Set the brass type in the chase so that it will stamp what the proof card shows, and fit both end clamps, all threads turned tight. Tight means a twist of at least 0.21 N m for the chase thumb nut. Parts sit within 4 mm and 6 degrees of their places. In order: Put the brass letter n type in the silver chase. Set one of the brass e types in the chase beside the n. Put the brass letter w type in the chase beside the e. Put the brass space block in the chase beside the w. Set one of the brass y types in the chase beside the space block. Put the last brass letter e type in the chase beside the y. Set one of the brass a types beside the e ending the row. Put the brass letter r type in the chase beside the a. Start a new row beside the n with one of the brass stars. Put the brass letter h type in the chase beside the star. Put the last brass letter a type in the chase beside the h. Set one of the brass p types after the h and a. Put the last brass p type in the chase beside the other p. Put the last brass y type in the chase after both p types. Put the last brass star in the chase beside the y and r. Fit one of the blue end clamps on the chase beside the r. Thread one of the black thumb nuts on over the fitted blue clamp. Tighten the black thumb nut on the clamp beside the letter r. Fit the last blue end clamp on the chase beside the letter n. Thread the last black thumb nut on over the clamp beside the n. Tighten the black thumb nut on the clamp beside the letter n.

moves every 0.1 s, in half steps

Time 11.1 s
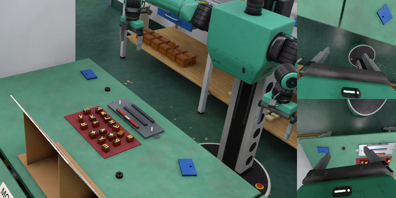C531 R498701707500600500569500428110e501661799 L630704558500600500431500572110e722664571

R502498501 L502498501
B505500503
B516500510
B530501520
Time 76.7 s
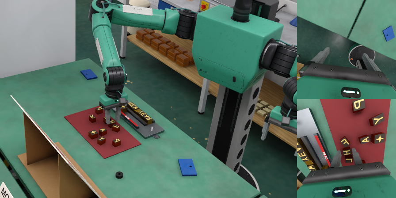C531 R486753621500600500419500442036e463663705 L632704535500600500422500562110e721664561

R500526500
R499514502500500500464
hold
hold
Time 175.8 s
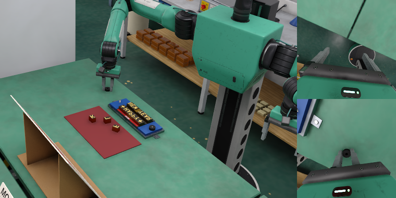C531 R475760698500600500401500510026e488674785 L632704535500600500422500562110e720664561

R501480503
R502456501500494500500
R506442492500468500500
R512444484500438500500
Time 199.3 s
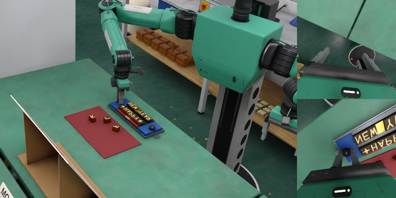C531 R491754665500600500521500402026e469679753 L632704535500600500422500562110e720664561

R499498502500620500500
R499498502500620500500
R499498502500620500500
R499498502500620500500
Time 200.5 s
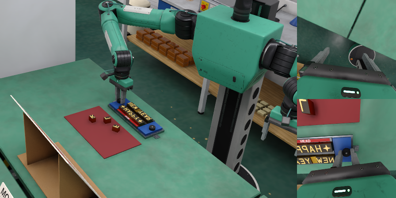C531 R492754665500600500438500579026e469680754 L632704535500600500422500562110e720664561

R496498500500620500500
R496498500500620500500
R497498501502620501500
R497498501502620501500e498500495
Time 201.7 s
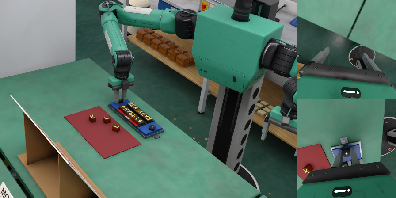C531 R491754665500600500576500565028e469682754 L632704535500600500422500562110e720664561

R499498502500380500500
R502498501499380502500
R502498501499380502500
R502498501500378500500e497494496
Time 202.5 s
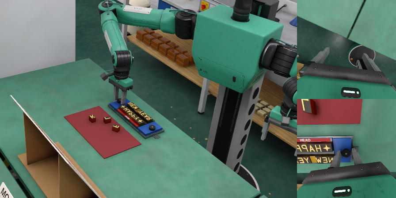C531 R491754665500600500419500559036e469680753 L632704535500600500422500562110e720664561

R502500501498382499500e498492495
R500500500498382499500
R499498502500382500500
R501498503500380500500
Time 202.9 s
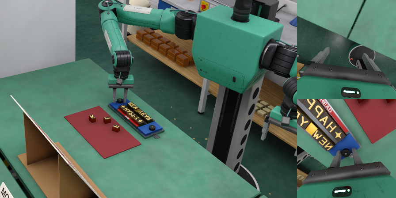C531 R491754665500600500403500475036e469679753 L632704535500600500422500562110e720664561

R502498501500380500500
R502498501500382500500e497496496
R501498503500380500500
R501498503498380499500
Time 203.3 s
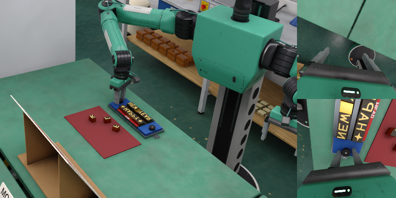C531 R491754665500600500460500408036e468679753 L632704535500600500422500562110e720664561

R501500503498380499500
R502500501500382500500e496492494
R500498500499382502500
R500498500499382502500
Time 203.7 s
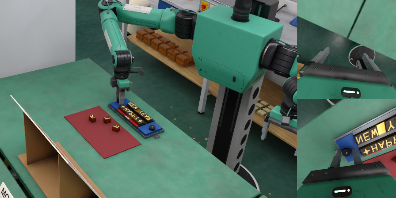C531 R491754665500600500546500411036e468678753 L632704535500600500422500562110e720664561

R501500503500380500500
R501498503500380500500
R501498503500380500500e498494495
R502498501500396500464
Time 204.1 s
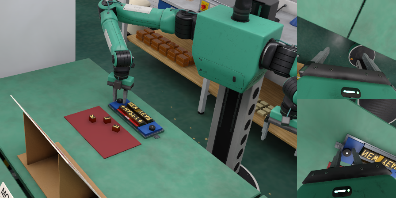C531 R491754665500600500598500481036e468678753 L632704535500600500422500562110e720664561

R502498501500476500500
R497500501499564502500
R497500501501604503500
R497500501502612501500e497500496
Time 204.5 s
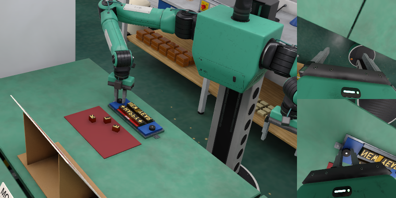C531 R491754665500600500591500459025e468678753 L632704535500600500422500562110e720664561

R497500501500614500500
R497500501500614500500
R497500501500614500500
R497500501500612500500
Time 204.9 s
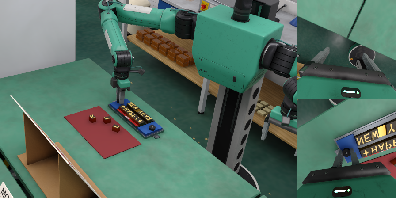C531 R491754665500600500531500405025e469679753 L632704535500600500422500562110e720664561

R497500501500614500500e499498497
R497500501500614500500
R497500501500614500500
R497500501502614501500
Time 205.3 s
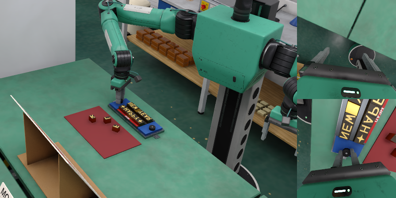C531 R491754665500600500450500413025e469679753 L632704535500600500422500562110e720664561

R497500501502612501500
R497500501500614500500e499498497
R497500501500614500500
R497500501500614500500
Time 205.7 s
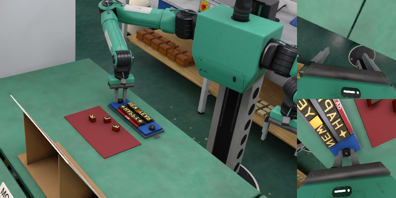C531 R491754665500600500402500479025e469679754 L632704535500600500422500562110e720664561

R497500501500614500500
R497498501500614500500
R497498501500612500500
R497498501500614500500e498496495
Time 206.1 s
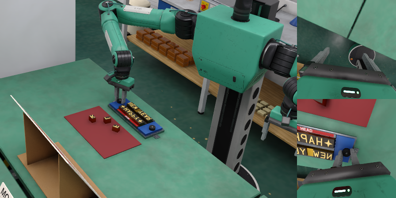C531 R492754665500600500413500549025e469681754 L632704535500600500422500562110e720664561

R497498501501614498500
R497498501501606498500
R497498501500568500500
hold
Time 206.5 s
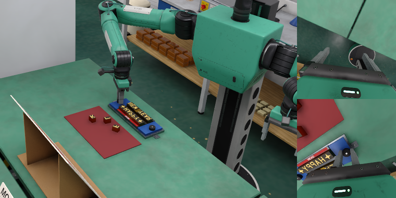C531 R492754665501600500473500596025e469680754 L632704535500600500422500562110e720664561

hold
R497498501499506502500
hold
hold
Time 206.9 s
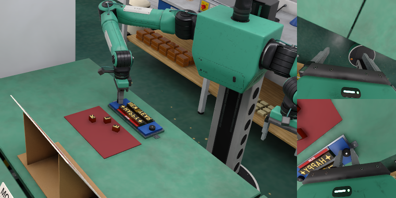C531 R491754665500600500475500597025e469681754 L632704535500600500422500562110e720664561

R497498501500504500515
hold
hold
hold
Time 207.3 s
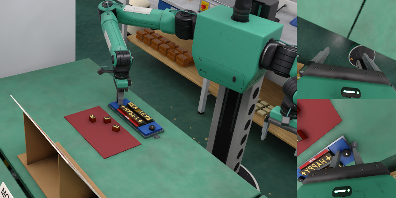C531 R491754665500600500477500597040e469680754 L632704535500600500422500562110e720664561

R501496503
R501480503
R502458501
R502434501
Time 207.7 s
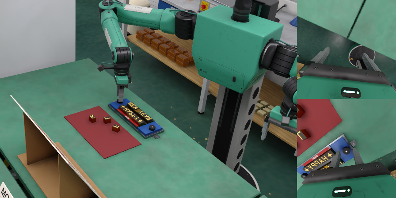C531 R491748665500600500477500597040e469679755 L632704535500600500422500562110e720664561

R502416501499500502540
R502408501
R501408503
R499426502
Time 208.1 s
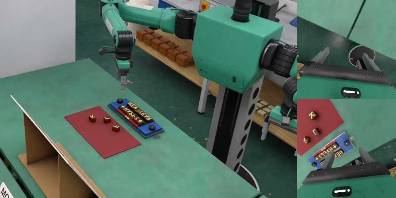C531 R491729665499600499477501597080e470675756 L632704535500600500422500562110e720664561

R500450500
R500474500
hold
hold
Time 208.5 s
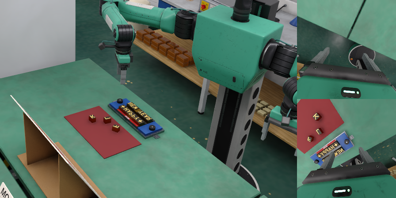C531 R491724665500600500477500597080e469674756 L632704535500600500422500562110e720664561

hold
hold
hold
hold
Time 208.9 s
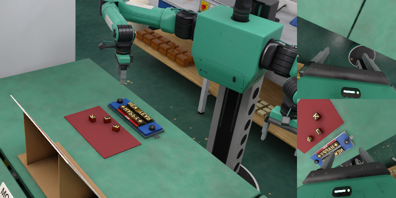C531 R491724665500600500477500597080e469674756 L632704535500600500422500562110e720664561

hold
hold
hold
hold
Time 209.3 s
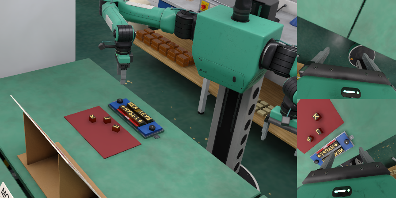C531 R491724665500600500477500597080e469674756 L632704535500600500422500562110e720664561

done
